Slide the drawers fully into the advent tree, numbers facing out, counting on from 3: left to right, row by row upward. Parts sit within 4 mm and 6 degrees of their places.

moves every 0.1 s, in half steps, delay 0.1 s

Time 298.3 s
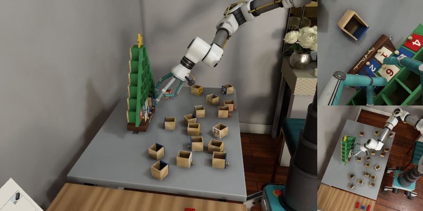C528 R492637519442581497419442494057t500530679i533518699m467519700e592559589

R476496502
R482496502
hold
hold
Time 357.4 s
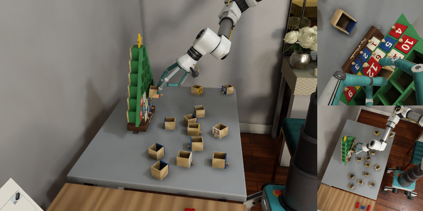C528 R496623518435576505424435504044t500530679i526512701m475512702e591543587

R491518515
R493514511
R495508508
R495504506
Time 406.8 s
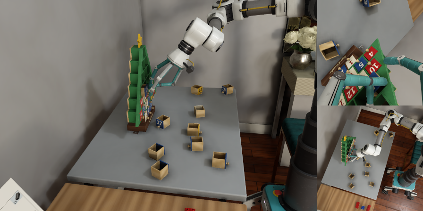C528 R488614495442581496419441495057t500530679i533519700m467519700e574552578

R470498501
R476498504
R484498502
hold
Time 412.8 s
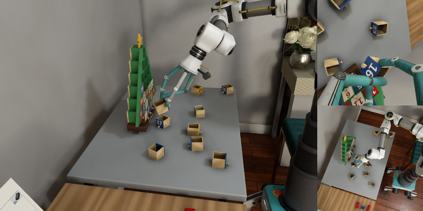C528 R501617485445583490420444478044t500530679i524512701m474513702e572553575

R487460637495544516500e555496574
R475476614495538514500e545504554
R470492584497530512500e531508535
R475498548499518508500
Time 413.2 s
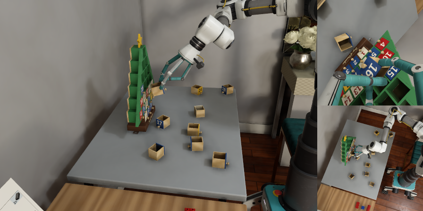C528 R498611507438578501422438499044t500530679i524512701m474513702e581552588

R486500521500510504500
hold
hold
hold
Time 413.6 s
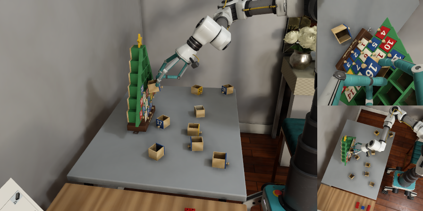C528 R495611512436577505423436505044t500530679i524512701m474513702e583553589

hold
R509500495502500520500
R515502493504500539500
R519508494505500551500
R515508495503500553500
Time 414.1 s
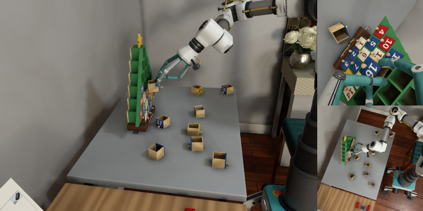C528 R495612512427568506432427504044t500530679i524512701m474513702e585559590

R504510498502500540500e525546510
R494512503
R487510507
R487510507
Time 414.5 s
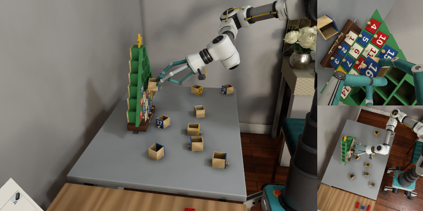C528 R495612512415552507448414503044t500530679i524512701m474513702e588565591

R491508507
R493508507
R495508506
R498504504
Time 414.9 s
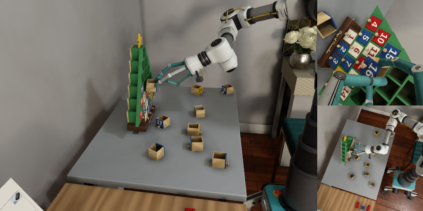C528 R493614514414551507449414503044t500530679i524512701m474513702e588565591

R494498499498502496500
R486492497499508490500
R477484490496514484500
R469480487496520478500
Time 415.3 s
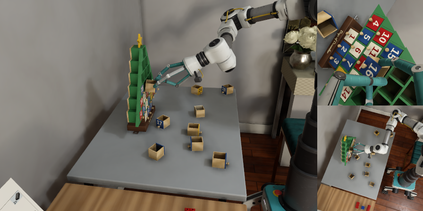C528 R491615515416554509446416505044t500530679i524512701m474513702e586564590

R463480488496520480500
R463484492498516484500e463472466
R472490495499510490500e478480480
hold
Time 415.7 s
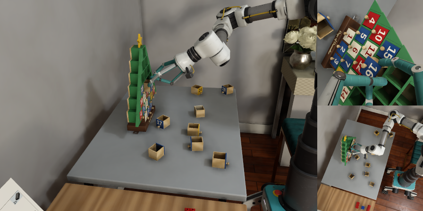C528 R486613514423562515439422512044t500530679i524512701m474512701e581562584

hold
hold
hold
hold
hold
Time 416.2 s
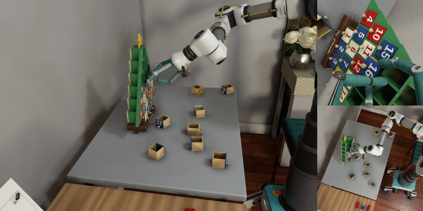C528 R485613514425564516437423513044t500530679i524512701m474512701e579560583

R500496498
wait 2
Ri508505500m492505500
hold
Ri509505500m491505500
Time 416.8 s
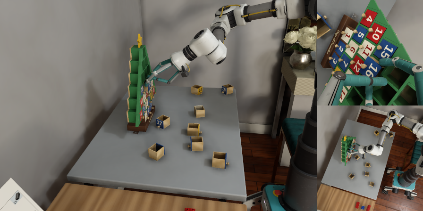C528 R484612514425564516437423513053t500530679i530515701m469516701e579560583

Ri505504499m497503499
Ri502502499m500502499
Ri499501499m502501499
hold
Rm501500499
hold
